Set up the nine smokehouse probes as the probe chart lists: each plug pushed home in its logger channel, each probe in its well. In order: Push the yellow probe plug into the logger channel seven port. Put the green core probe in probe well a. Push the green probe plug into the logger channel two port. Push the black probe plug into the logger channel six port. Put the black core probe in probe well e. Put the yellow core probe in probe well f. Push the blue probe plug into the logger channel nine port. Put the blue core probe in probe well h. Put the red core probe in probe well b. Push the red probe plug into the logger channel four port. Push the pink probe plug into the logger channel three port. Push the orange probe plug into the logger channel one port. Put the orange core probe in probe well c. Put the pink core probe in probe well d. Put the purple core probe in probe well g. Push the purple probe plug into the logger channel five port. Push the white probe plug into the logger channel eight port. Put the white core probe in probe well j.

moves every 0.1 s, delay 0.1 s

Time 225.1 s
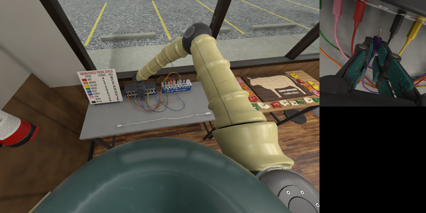C554 R462692415500600500599500515012e540551376 E494555

hold
R501500501
hold
hold
hold
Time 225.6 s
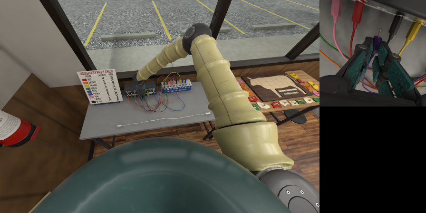C554 R462692415500600500599500515012e540551376 E494555

R495506500
R491511502
R492509509
R495502515
R498498513
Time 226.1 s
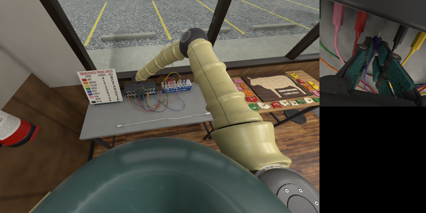C554 R459695419501600500599500515012e537556376 E494555

R499498509
R499500507
R498500505
R499500504
hold
